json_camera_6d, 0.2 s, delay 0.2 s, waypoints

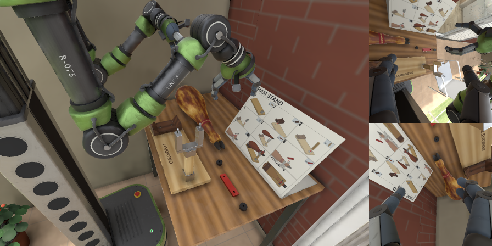R 163 -98 578, 16 48 86, -98 1 18, 104, tips 0 -61 146, 12 60 147, -12 60 147. L 9 -236 651, 52 85 11, 14 4 -99, 126, tips 0 75 145, 12 -74 147, -12 -74 147. Base. Camera 646, 0 -79 -61
{"right": {"position": [0.163, -0.098, 0.578], "rotation": [-0.079, 0.878, -0.472, -0.983, 0.009, 0.182], "gripper": 0.104, "thumb": [0.000, -0.061, 0.146], "index": [0.012, 0.060, 0.147], "middle": [-0.012, 0.060, 0.147]}, "left": {"position": [0.009, -0.236, 0.651], "rotation": [0.844, -0.529, 0.094, 0.136, 0.040, -0.990], "gripper": 0.126, "thumb": [0.000, 0.075, 0.145], "index": [0.012, -0.074, 0.147], "middle": [-0.012, -0.074, 0.147]}, "base": [0.000, 0.000, 0.000]}

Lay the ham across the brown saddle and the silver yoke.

{"right": {"position": [0.144, -0.101, 0.701], "rotation": [-0.006, 0.856, -0.518, -0.994, 0.053, 0.100], "gripper": 0.104, "thumb": [0.000, -0.061, 0.145], "index": [0.012, 0.060, 0.147], "middle": [-0.012, 0.060, 0.147]}, "left": {"position": [0.031, -0.282, 0.782], "rotation": [0.556, -0.432, 0.711, 0.686, -0.245, -0.685], "gripper": 0.126, "thumb": [0.000, 0.075, 0.145], "index": [0.012, -0.074, 0.147], "middle": [-0.012, -0.074, 0.147]}, "base": [0.000, 0.000, 0.001]}
